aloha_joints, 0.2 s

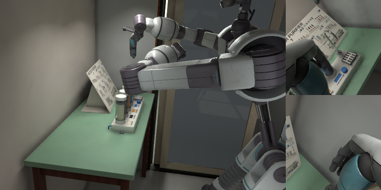R joints 101 77 -71 102 52 -102 89, 662 -624 344, 0 0 -100, 31 -95 0, 32, tips 21 32 153, 30 84 155, 5 84 154. L joints 95 -11 -88 104 37 -94 81, 454 -409 223, 3 -2 -100, -88 47 -4, 39, tips 21 -17 153, 21 -99 155, 9 -54 93. Torso joints 496. Base. Camera 315 1028 663, 15 -93 -34, -98 -18 6
[1.663, -0.197, -1.529, 1.812, 0.648, -1.643, 1.417, 0.33, 0.021, -0.017, 0.153, 0.021, -0.099, 0.155, 0.009, -0.054, 0.093, 1.766, 1.342, -1.240, 1.780, 0.910, -1.773, 1.558, 0.27, 0.021, 0.032, 0.153, 0.030, 0.084, 0.155, 0.005, 0.084, 0.154, 0.496, 0.000, 0.000, 0.000]

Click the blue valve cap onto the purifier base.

done
